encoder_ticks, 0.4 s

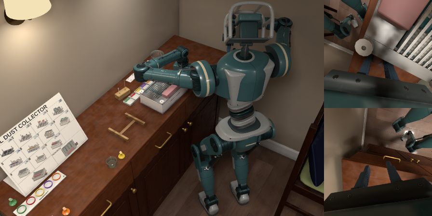R joints 94 41 -86 110 -84 96 8, 418 -142 142, 0 0 -100, -89 46 0, 44. L joints 79 52 -88 122 84 -86 -152, 364 176 38, -5 -5 -100, 66 75 -7, 33. Torso joints 378. Base. Camera -1123 779 1359, 69 -21 -70, -32 -95 -4
3122,2510,1073,3303,1088,3136,2136,44,2951,2642,1043,3438,3007,1071,324,33,378,0,0,2048

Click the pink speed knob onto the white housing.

3124,2510,1074,3303,1090,3138,2135,44,3010,2642,1061,3452,3073,1035,337,33,377,0,0,2048
